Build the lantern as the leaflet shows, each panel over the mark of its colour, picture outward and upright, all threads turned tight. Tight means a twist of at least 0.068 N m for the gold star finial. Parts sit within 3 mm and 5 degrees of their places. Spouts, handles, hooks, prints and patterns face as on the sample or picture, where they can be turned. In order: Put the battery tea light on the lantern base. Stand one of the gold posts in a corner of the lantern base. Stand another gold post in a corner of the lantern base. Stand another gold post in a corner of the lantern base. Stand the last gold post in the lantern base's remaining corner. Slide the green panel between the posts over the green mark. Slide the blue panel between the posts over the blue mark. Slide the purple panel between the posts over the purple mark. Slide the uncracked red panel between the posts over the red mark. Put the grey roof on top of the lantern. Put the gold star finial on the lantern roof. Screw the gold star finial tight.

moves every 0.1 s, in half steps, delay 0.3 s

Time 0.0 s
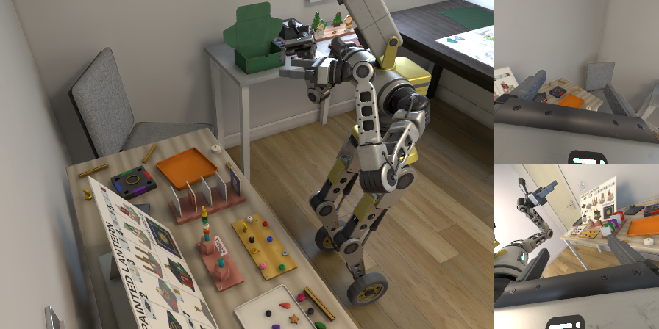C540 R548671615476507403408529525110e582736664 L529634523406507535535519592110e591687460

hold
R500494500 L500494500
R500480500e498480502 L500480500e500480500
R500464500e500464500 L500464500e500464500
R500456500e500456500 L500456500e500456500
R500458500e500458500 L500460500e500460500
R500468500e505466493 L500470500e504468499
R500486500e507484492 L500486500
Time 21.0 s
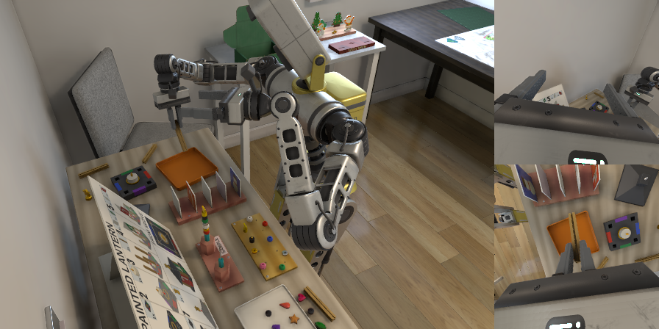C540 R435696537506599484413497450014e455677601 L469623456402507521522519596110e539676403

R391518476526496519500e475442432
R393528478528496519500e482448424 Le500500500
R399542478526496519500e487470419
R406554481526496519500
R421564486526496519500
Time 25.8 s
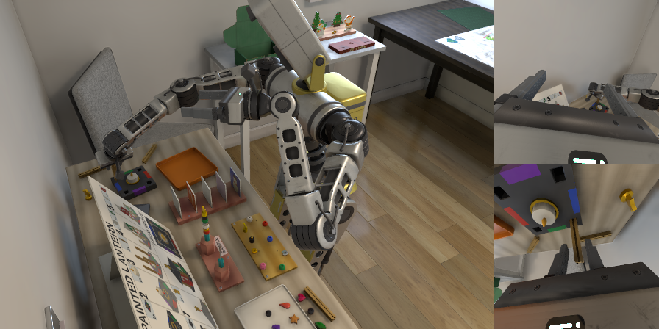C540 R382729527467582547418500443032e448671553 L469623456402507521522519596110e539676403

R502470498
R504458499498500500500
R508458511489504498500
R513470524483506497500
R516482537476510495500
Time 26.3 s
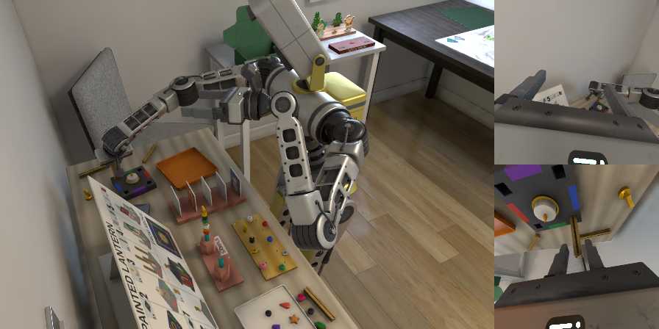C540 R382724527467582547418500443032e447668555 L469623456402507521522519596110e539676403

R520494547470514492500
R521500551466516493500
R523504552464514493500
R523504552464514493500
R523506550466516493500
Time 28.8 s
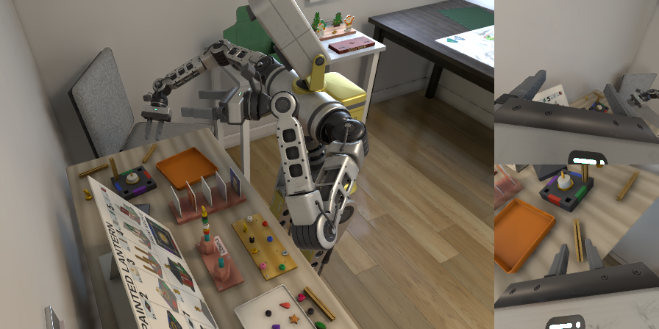C540 R405739579482561423402498522032e478672629 L469623456402507521522519596110e539676403

R500508498
hold
hold
hold
R500508500
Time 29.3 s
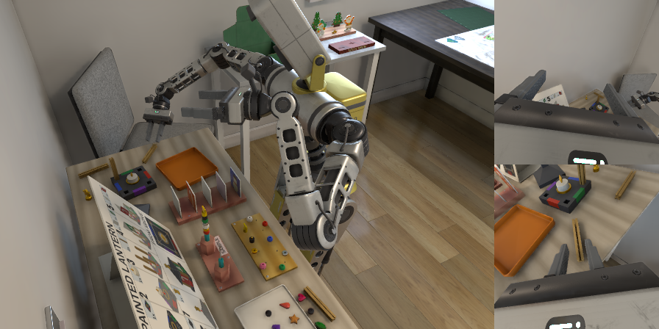C540 R404741579481558421403500523032e477673629 L469623456402507521522519596110e539676403

R498518498498502500500
R497528495
R498530492
R499524494
R499514496
R500506498
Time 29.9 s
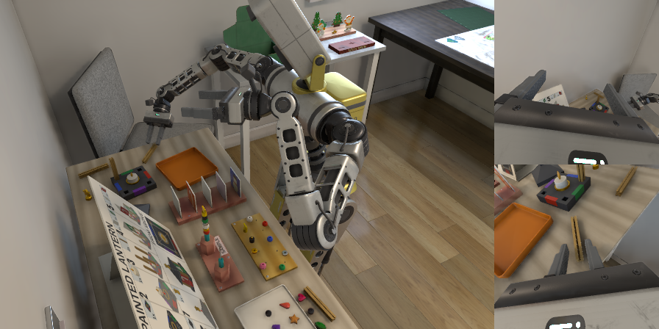C540 R404745578480557420403500524032e476676627 L469623456402507521522519596110e539676403

hold
hold
R500500500500500500468
hold
hold
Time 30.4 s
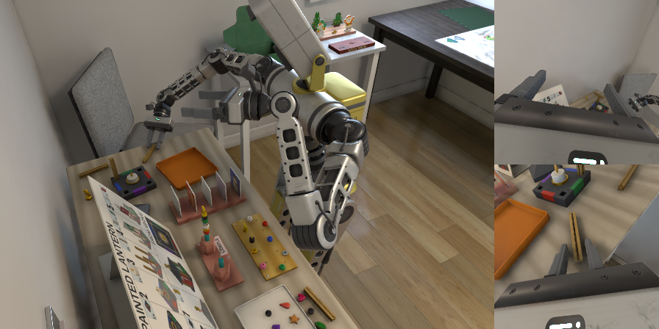C540 R404748578480557421403500524032e475677626 L469623456402507521522519596110e539676403

hold
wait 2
R500492500
R500480500502500500500
R500462498509496502500
R501446496517492503500
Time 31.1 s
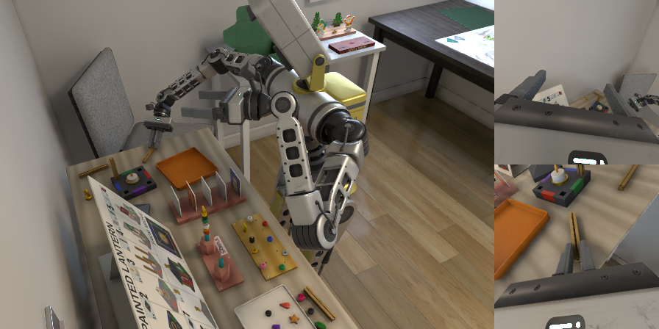C540 R404748577480557420403500524014e475677626 L469623456402507521522519596110e539676403

R500436490526488505500
R499432484532486506500
R497434474534486505500
R495438466536486507500
R495444458536484507500
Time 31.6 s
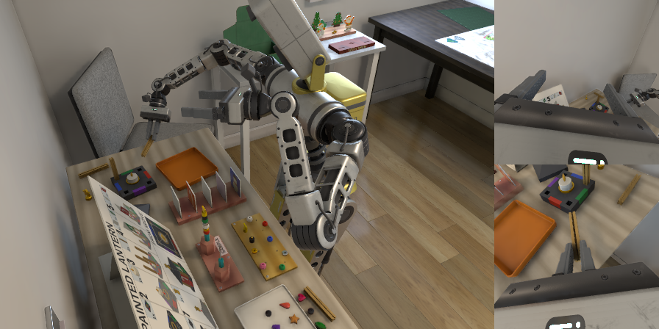C540 R404733575484571431401493515014e478668630 L469623456402507521522519596110e539676403

R494450452534486507500
R490458445534486507500
R490462441536486507500e447500452
R491468437536486507500
R490472433534486507500
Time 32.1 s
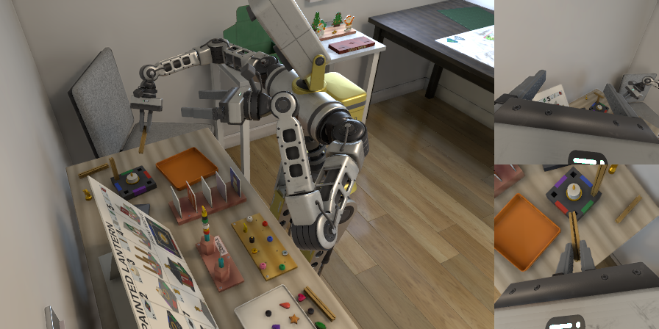C540 R402718563487589456401485497014e471668625 L469623456402507521522519596110e539676403

R490480433534486507500
R489484431534486507500
R489488429536486507500
R489492429536484507500
R491496428534484507500
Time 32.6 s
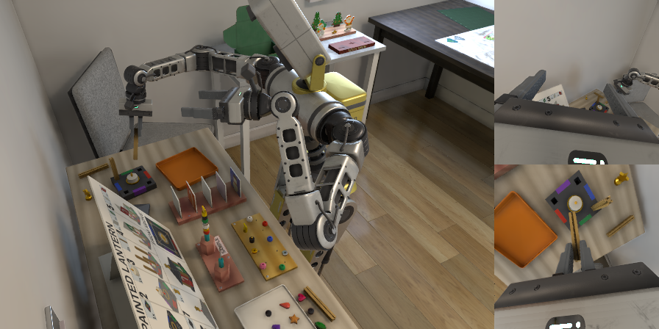C540 R400711544486598486404483478014e455667605 L469623456402507521522519596110e539676403

R489502427534486507500
R489508427534486507500
R489512429534484507500
R490522435534484507500
R490528441534486507500
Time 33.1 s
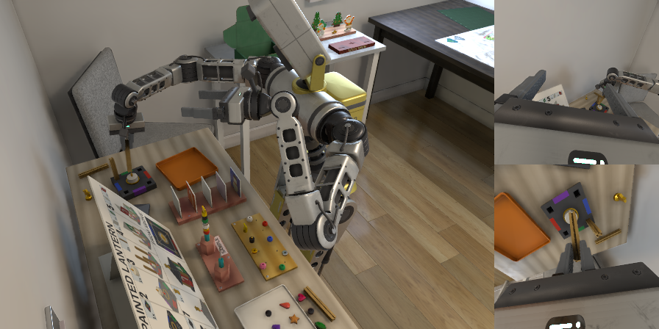C540 R396710525480596517409488460014e446664576 L469623456402507521522519596110e539676403

R492534455532486508500
R494534471530486508500
R495524485522490506500
R499514494513494503500
R500512498
